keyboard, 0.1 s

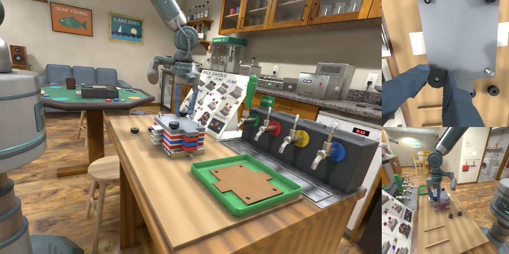R -25 176 724, 0 100 0, -99 0 -11, 28. Camera 295, 3 30 95, 99 -10 0

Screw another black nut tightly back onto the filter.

> d1 w3 e13 x27
